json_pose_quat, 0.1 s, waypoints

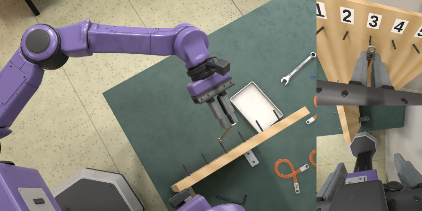R 392 -162 550, 0 0 -100, 0 -100 0, 94. L 599 -43 350, -8 -93 -35, -100 9 1, 13. Camera 377 -80 1094, 14 21 -97, 82 -58 -1
{"right": {"position": [0.392, -0.162, 0.550], "rotation": [0.000, 1.000, 0.000, 0.001], "gripper": 0.094}, "left": {"position": [0.599, -0.043, 0.350], "rotation": [0.421, 0.557, -0.605, 0.383], "gripper": 0.013}}

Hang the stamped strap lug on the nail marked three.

{"left": {"position": [0.602, -0.052, 0.346], "rotation": [0.419, 0.554, -0.609, 0.384], "gripper": 0.000}}
